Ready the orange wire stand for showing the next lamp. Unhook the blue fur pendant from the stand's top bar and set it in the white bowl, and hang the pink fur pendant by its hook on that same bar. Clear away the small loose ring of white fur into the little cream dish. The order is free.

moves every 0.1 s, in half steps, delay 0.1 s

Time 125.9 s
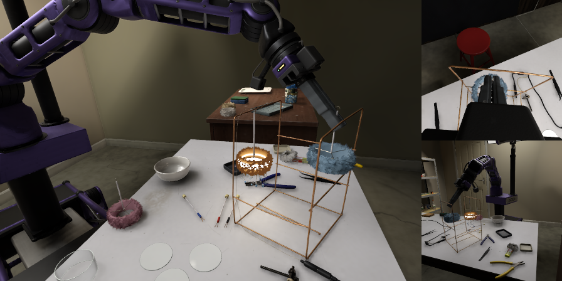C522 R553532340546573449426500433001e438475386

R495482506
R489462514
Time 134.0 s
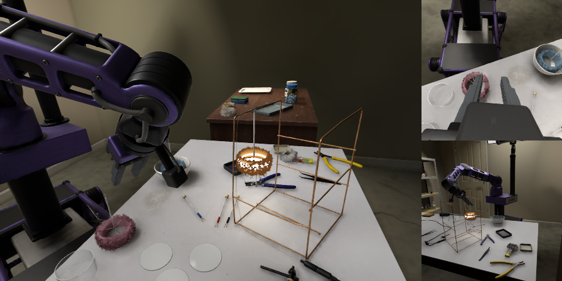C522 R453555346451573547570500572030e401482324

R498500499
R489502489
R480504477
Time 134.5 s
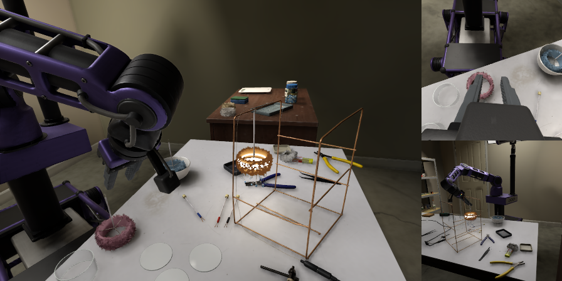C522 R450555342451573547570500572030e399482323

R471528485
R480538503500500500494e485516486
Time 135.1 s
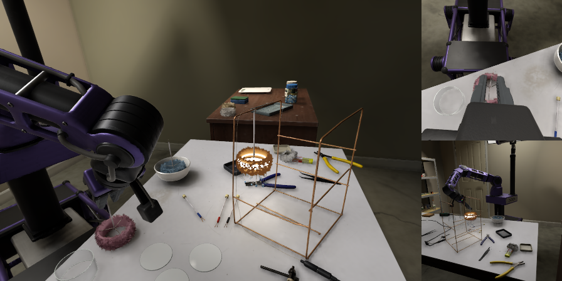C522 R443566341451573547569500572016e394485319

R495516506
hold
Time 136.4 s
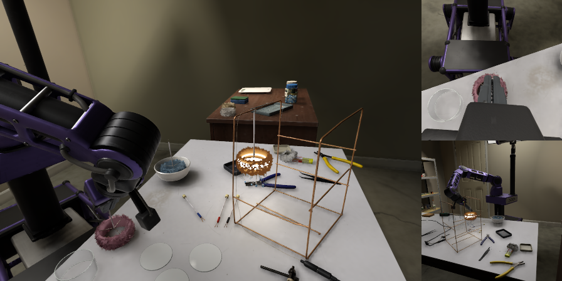C522 R441571343450573547569500572001e393487318

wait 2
R500482500
R500462500500502500500
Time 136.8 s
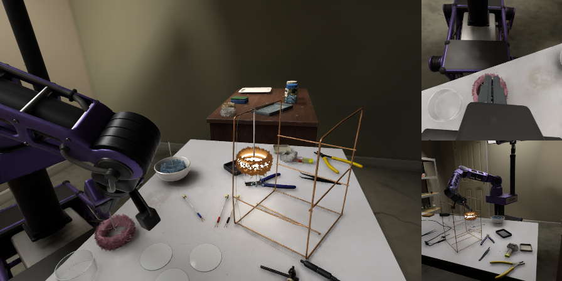C522 R441571343450573547569500572001e394487318

R502446501500516500500
R503438502500532500500
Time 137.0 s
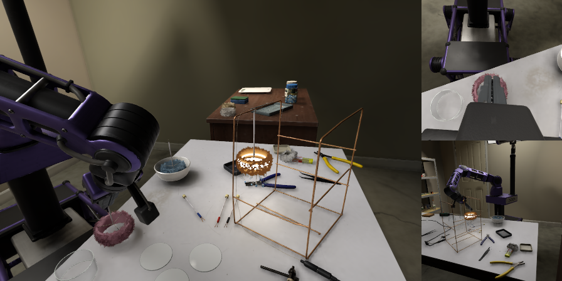C522 R441567343451573547569500572001e393484319

R505432504500546500500
R509432504500558500500
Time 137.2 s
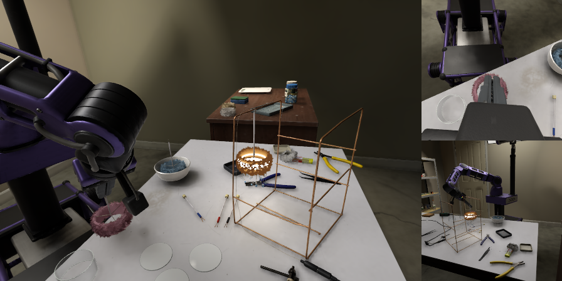C522 R441560343457573553577500563001e388480319

R510432503502562501500
R510432503502562501500
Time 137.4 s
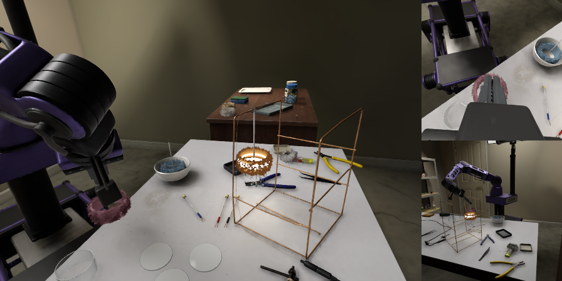C522 R442553344469574560589500545001e381474319

R512432501500562500500
R512432501500562500500
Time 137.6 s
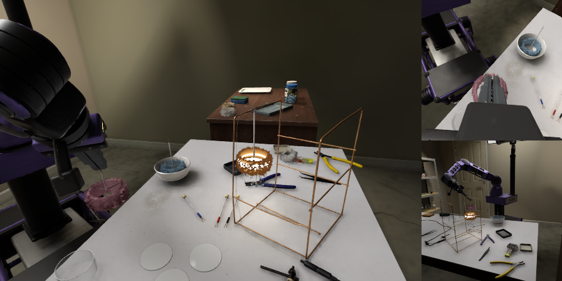C522 R443547344480573565596500529001e373468320

R513434500503560500500
R516434499503560500500
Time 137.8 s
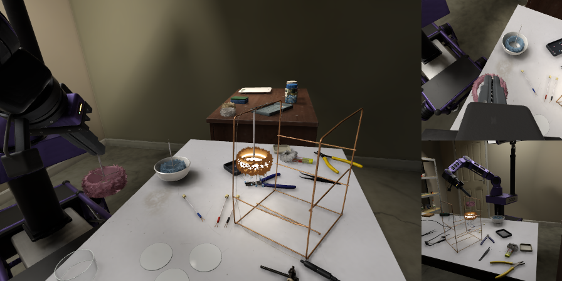C522 R445538344500574567600500499001e365460323

R521438499500562500500
R527442498500562500500e449442557
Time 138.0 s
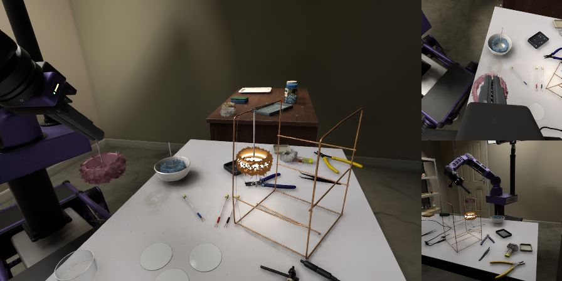C522 R446531344516573566597500476001e358453328

R532448497503562500500
R534456498503560500500
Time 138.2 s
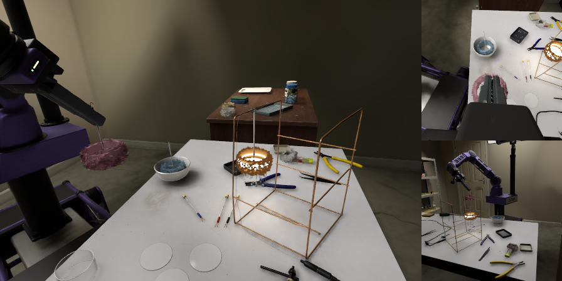C522 R449524344532574560589500453001e352447335

R538458499500560500500
R542460497500562500500
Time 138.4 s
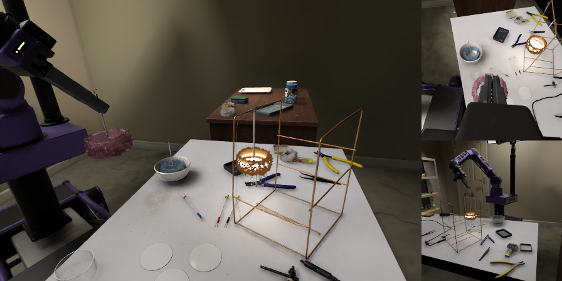C522 R453519344545573551575500434001e349441342

R544462498500562500500
R544462498500560500500
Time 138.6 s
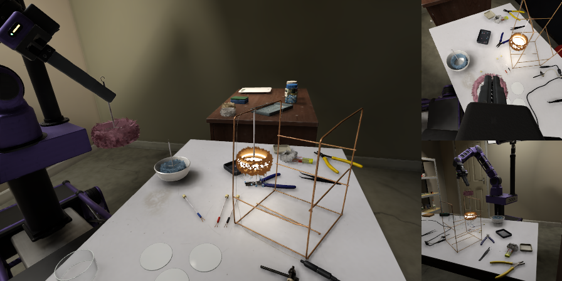C522 R458515344556573539557500418001e348434351

R542462497500560500500
R542462497501560498500
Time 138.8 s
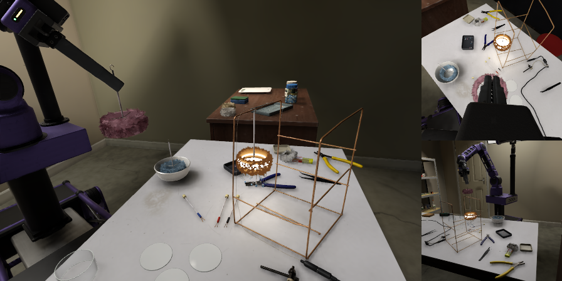C522 R463511343563573525537500407001e350429362

R540468498501558498500
R538474496500556500500e534486587
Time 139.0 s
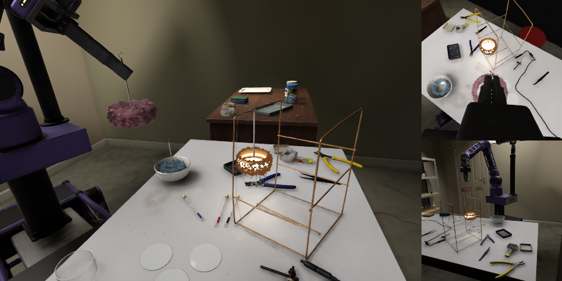C522 R467506343568573510514500401001e354424376

R551478499500548500500
R568478504501538498500
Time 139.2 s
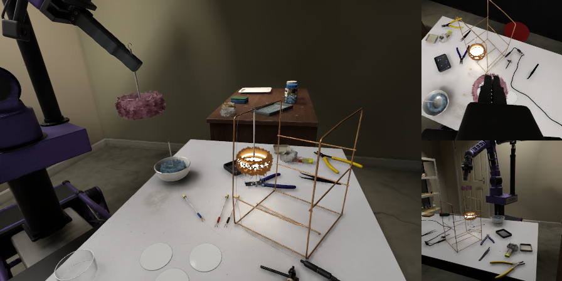C522 R471504343568574495493500400001e358422386

R587486514500532500500
R597492514500530500500e616524592
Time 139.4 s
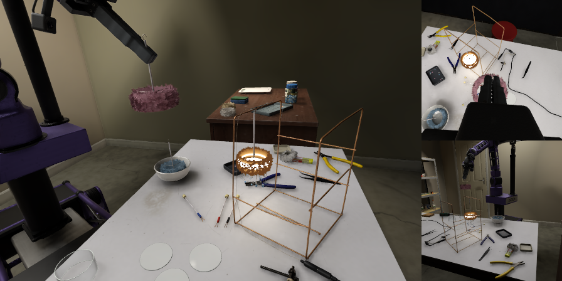C522 R479502343566573485478500403001e365422393

R602498515500528500500
R600500511501526498500
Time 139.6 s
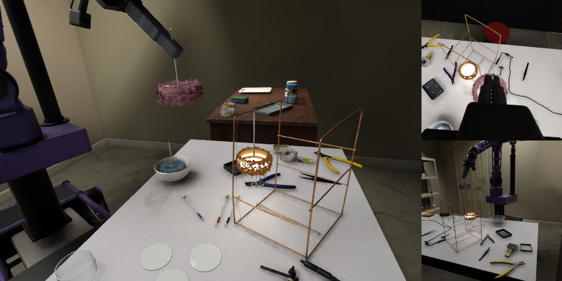C522 R489501344564573477467499406001e378425404

R603500513501526498500
R601500512500528500500
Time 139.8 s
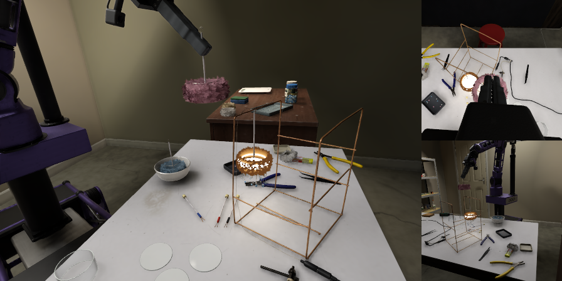C522 R501501346561573471457500410001e391431412

R600500514500528500500
R600500514501526498500
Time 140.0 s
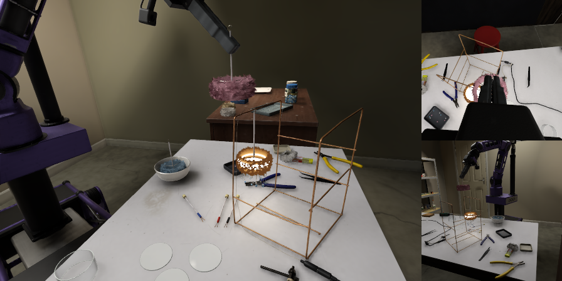C522 R512501347558574464448500415001e404439420

R600500511500526497500
R601502512498528499500
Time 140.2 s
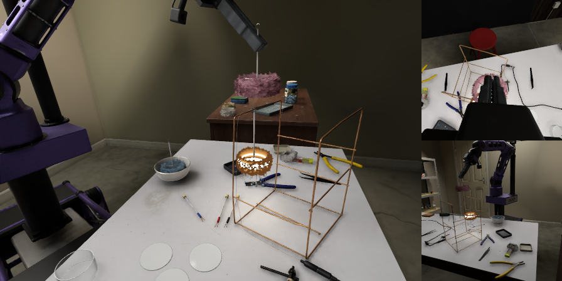C522 R523501348554574459439500421001e416450424

R589520505500522500500
R573542493501514498500
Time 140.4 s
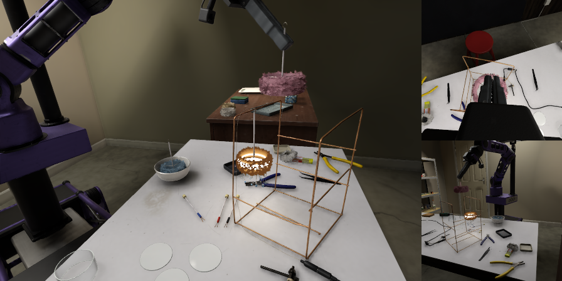C522 R531501349550573454433500426001e426461423

R553558483500508497500e542554459
R537572478
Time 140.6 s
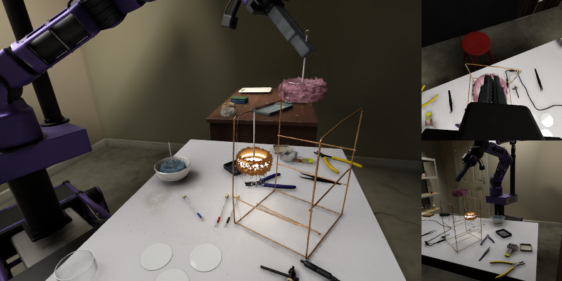C522 R542506349546574450427500432001e434470417

R528574473
R527574475
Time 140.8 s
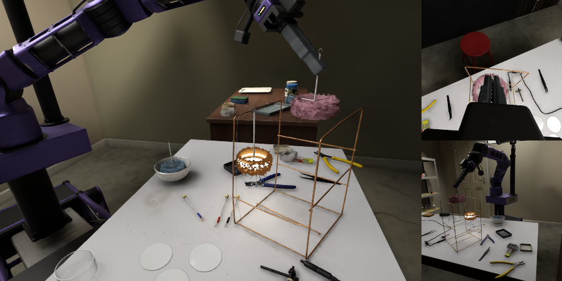C522 R546514347545573449425500433001e437475414

R523564477
R519548479
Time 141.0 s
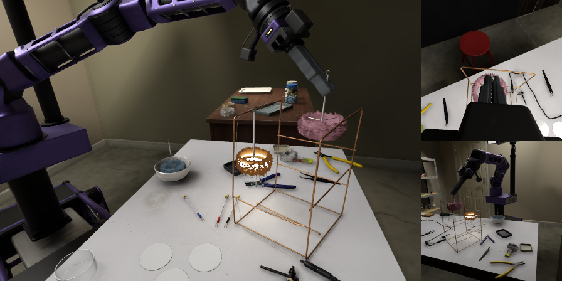C522 R549523344545573449426500433001e440480411

R516536482
R515530484
